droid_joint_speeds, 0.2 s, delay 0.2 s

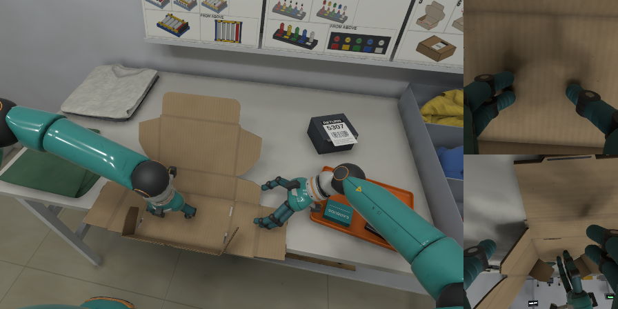R joints 76 81 -64 93 -44 58 9, 506 -220 838, -1 73 -68, -100 -1 1, 95, tips 0 -57 146, 12 55 147, -12 56 147. L joints 117 41 -94 114 -101 75 11, 441 17 821, 21 4 -98, 1 -100 -3, 53, tips 0 35 145, 12 -36 147, -12 -35 146. Torso joints 403. Base. Camera 125 -212 1477, 64 14 -76, 20 -98 -1

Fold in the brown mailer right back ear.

[0.05, 0.34, -0.06, 0.74, -0.31, -0.32, 0.47, 0.24, 0.000, -0.007, 0.000, 0.000, 0.007, 0.000, 0.000, 0.006, 0.000, 0.00, 0.00, 0.00, 0.00, 0.00, 0.00, 0.00, 0.45, 0.000, 0.000, 0.000, 0.000, 0.000, 0.000, 0.000, 0.000, 0.000, 0.000, 0.000, 0.000, 0.00]
